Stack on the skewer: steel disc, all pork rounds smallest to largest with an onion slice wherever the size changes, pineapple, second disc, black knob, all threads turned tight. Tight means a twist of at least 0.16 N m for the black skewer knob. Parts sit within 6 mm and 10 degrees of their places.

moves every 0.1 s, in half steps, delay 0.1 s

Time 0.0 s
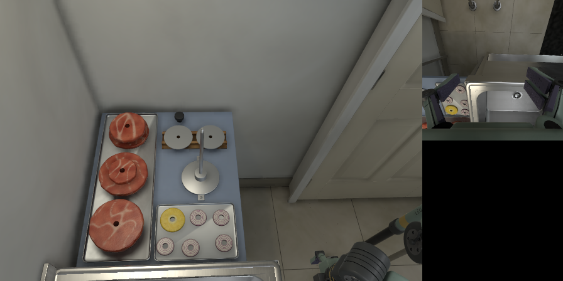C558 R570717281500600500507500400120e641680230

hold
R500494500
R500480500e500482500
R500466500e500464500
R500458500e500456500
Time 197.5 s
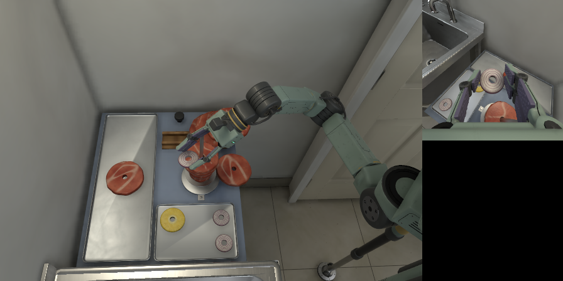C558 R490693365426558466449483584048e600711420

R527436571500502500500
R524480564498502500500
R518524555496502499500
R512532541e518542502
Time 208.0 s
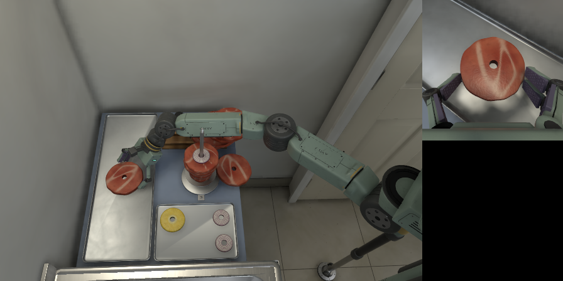C558 R434770384446577466440494580115e556713394

hold
R505500503500500498500
R513496507500500492508
R526488511499500485500
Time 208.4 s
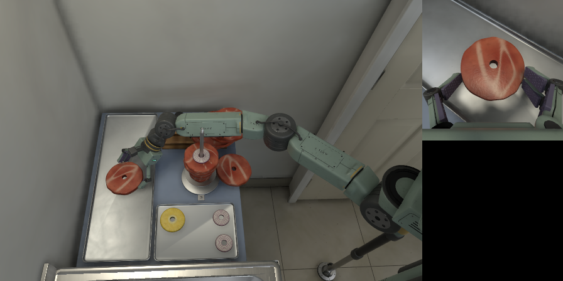C558 R435770385447577466440494580114e557713394

R536482515500500482500
R541484518502500482500
R543488519501500486500
R545494519500500492500
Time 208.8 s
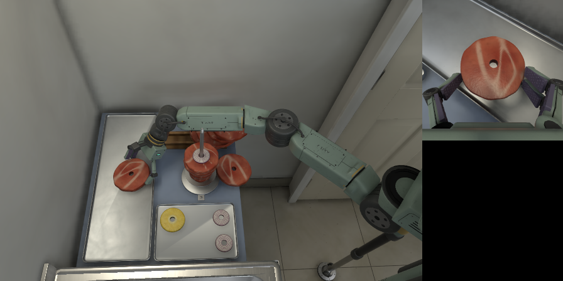C558 R443767388457584466440502580115e559708397

R545496519
R542498516
R536500515
R525502509499500504500e532490523
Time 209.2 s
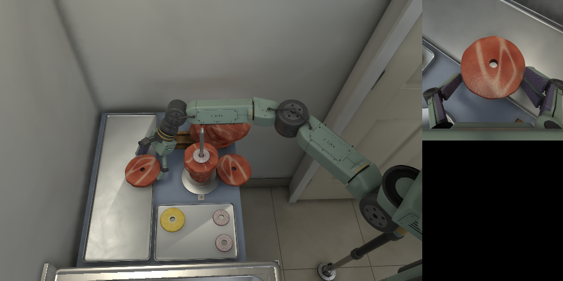C558 R452767392459585466440503580114e568706404

R511504504498500508510e523496519
R505504503e515500509
Re502500502
hold
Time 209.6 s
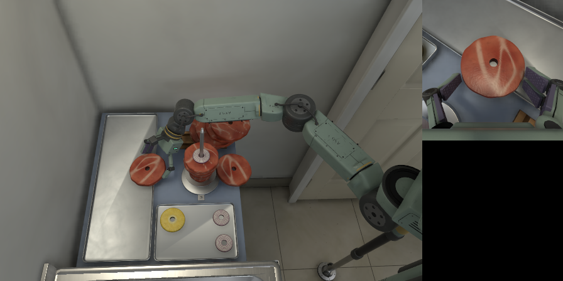C558 R455768393456583466440501580120e571706407

hold
hold
hold
hold
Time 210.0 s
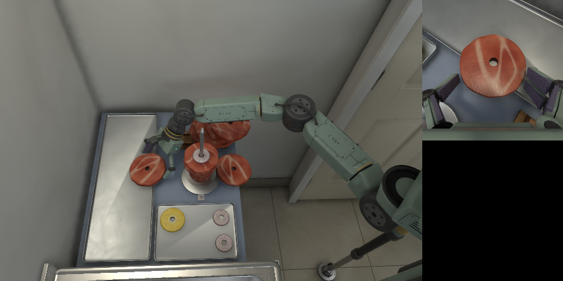C558 R455768393456583466440501580120e571705407

R505486503
R512472511
R512456521496504499500
R507450526493510496500
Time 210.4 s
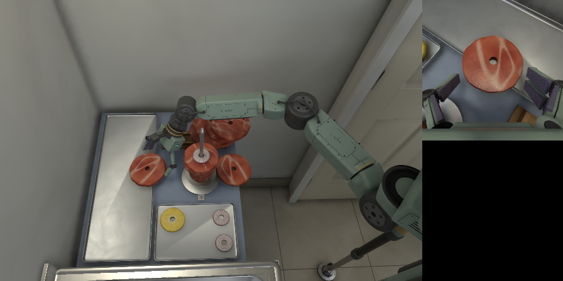C558 R457762395455583465441502581120e574703408

R487470526485518493500
R462498517480524490460
R453516513476528487460
R459516510476528489460
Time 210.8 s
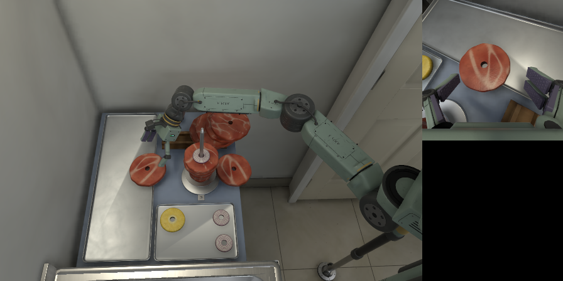C558 R451760400455581461456518588116e566705403

R473506511478526489460
R487496514476526487460
R507480516476524487460
R525468519474524487460
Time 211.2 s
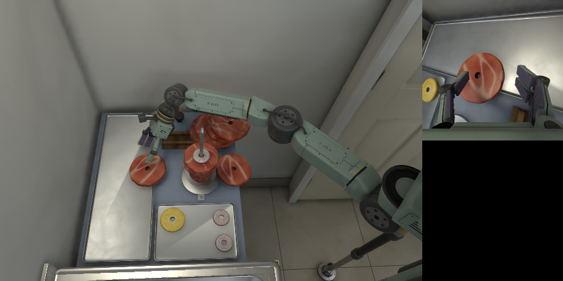C558 R448759403455577455476538589083e560707397

R532468523474524489460
R528478522476522489462
R518490520474524487500
R511498516474524487500
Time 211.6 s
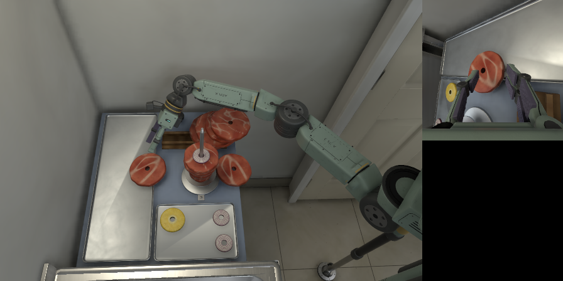C558 R454754408453572449498557582046e565707402

R508502510474524489500
R511500504474524489500
R521498498474524489500
R526494493474524489500
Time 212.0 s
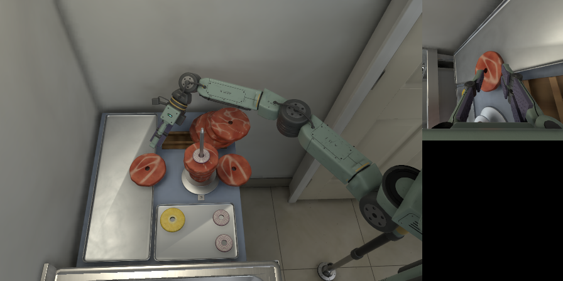C558 R457753408449565444517571568036e570709406

R534498495474526489500
R536504495474524489500
R537510497474524489500
R534516495476524489500
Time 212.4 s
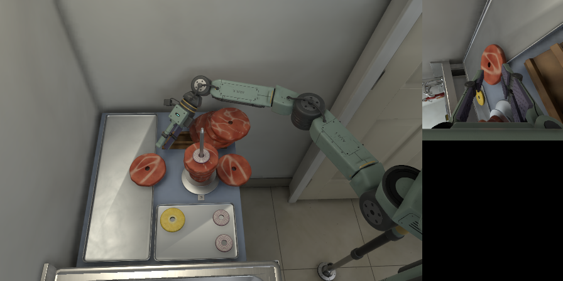C558 R464754407443559442535581548036e584711414

R522526490479522492500
R509534485483518493500
R499532485489510496500
R494522489
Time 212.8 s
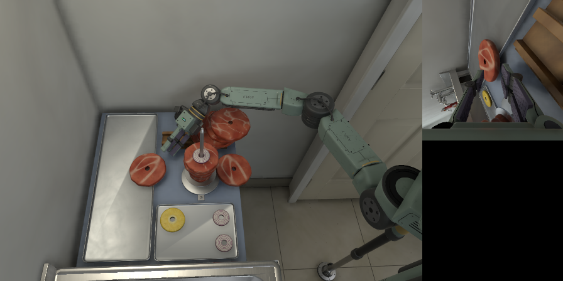C558 R467760405439555443545584532036e591715417

R495510493
R498502498500500498500
hold
R500500500500500500500
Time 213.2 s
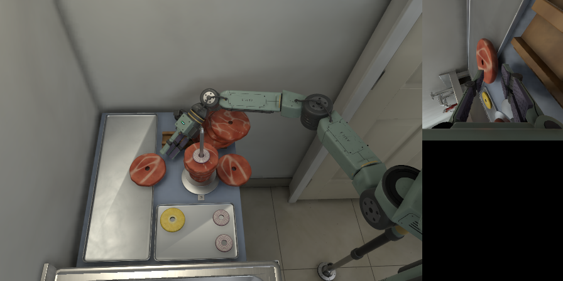C558 R466762404439555443546583531036e590715416

hold
hold
hold
R493508495
R484514489
